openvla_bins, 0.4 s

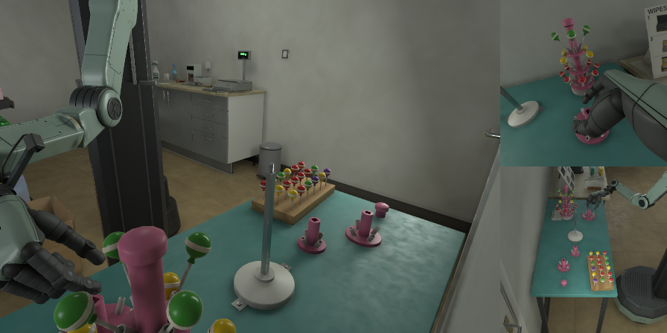R -241 159 436, 64 60 49, 36 34 -87, 29, tips 19 23 149, 20 89 150, 8 53 89, -13 48 79. Base. Camera 418, 3 -94 -35

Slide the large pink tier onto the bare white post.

112 149 113 129 132 127 64 128 128 128 128 128 128 128 128 128 128 128 128 128 128 128
